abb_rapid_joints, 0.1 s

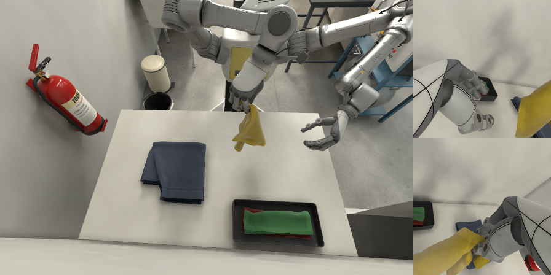R joints 138 46 -95 91 105 -103 107, 604 -83 432, -1 1 -100, 73 -68 -1, 0, tips 16 37 135, 26 53 135, 6 54 136, -11 52 132. L joints 141 80 -139 126 130 1 57, 607 170 266, 2 -85 -53, -100 -2 0, 40, tips 14 -23 134, 25 -79 135, 7 -79 135, -11 -79 131. Torso joints 554. Base. Camera 984 -165 919, -48 -6 -87, -5 100 -4
T_ROB_R: MoveAbsJ [138.3,46.0,-95.1,91.3,105.4,-102.8,106.9], vmax, fine, tool0;
T_ROB_R: g_MoveTo 0.4;
T_ROB_R: Set_thumb [16.2,36.9,135.0];
T_ROB_R: Set_index [25.7,52.7,135.3];
T_ROB_R: Set_middle [5.8,54.4,136.0];
T_ROB_R: Set_ring [-11.3,51.7,131.7];
T_ROB_L: MoveAbsJ [141.3,80.3,-139.5,125.9,130.2,1.4,57.3], vmax, fine, tool0;
T_ROB_L: g_MoveTo 39.9;
T_ROB_L: Set_thumb [14.0,-22.6,134.0];
T_ROB_L: Set_index [24.6,-78.6,135.3];
T_ROB_L: Set_middle [6.6,-78.7,134.9];
T_ROB_L: Set_ring [-11.2,-79.1,131.3];
Set_torso [554.2];
Set_base [0.0,0.0,0.0];

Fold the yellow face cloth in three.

T_ROB_R: MoveAbsJ [140.1,44.8,-99.0,88.4,108.5,-103.0,108.7], vmax, fine, tool0;
T_ROB_R: g_MoveTo 0.0;
T_ROB_R: Set_thumb [20.3,72.2,119.9];
T_ROB_R: Set_index [19.5,34.1,126.4];
T_ROB_R: Set_middle [5.5,43.3,130.2];
T_ROB_R: Set_ring [-11.3,51.6,131.7];
T_ROB_L: MoveAbsJ [129.7,84.2,-121.4,121.9,126.7,-12.4,54.7], vmax, fine, tool0;
T_ROB_L: g_MoveTo 39.8;
T_ROB_L: Set_thumb [14.3,-22.3,134.0];
T_ROB_L: Set_middle [6.5,-78.7,134.9];
Set_base [0.1,0.0,0.0];
